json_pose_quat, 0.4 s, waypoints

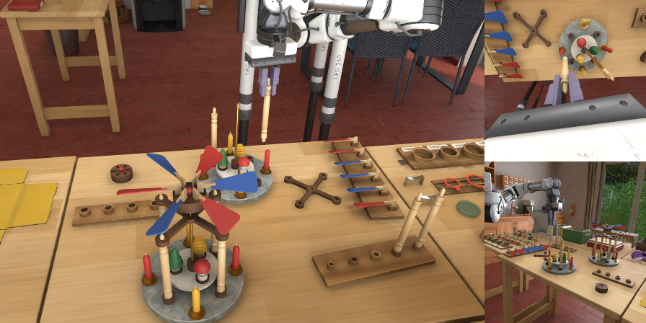R 562 -115 265, 1 1 -100, 36 -93 0, 15. Base. Camera 1451 -190 703, -80 2 -59, -1 100 5
{"arm": {"position": [0.562, -0.115, 0.265], "rotation": [0.003, -0.983, -0.183, -0.005], "gripper": 0.015}, "base": [0.000, 0.000, 0.000]}

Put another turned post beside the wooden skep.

{"arm": {"position": [0.526, -0.146, 0.202], "rotation": [0.001, -0.983, -0.183, -0.002], "gripper": 0.009}}
